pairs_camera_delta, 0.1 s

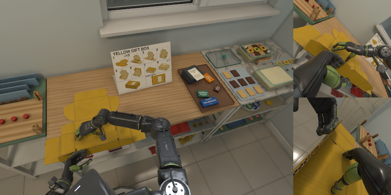R -337 228 988, -11 52 85, -96 17 -23, 96, tips 14 -11 123, 21 107 124, 2 107 125, -13 107 122, -28 104 102. L -305 300 852, 74 -34 57, 67 47 -58, 45, tips 15 -16 125, 22 -77 126, 3 -75 125, -12 -78 122, -28 -80 109. Base. Camera 980, 7 -57 -82

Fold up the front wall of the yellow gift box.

R: position x=+1 y=+7 z=+7 rotation rx=-0.4 ry=+0.5 rz=-0.6 thumb thumb_x=+3 thumb_y=+1 thumb_z=+1 index index_x=+1 index_y=-1 index_z=+0 middle middle_x=+1 middle_y=+1 middle_z=+1 ring ring_x=+0 ring_y=+0 ring_z=+0 little little_x=+0 little_y=+0 little_z=+0 | L: position x=-12 y=-33 z=+23 rotation rx=-15.9 ry=+0.4 rz=-1.7 grip=+2 thumb thumb_x=+0 thumb_y=+0 thumb_z=+0 index index_x=+0 index_y=+0 index_z=+0 middle middle_x=+2 middle_y=-3 middle_z=+1 ring ring_x=+0 ring_y=+0 ring_z=+0 | base forward=+0 left=+0 turn_left=+0.0
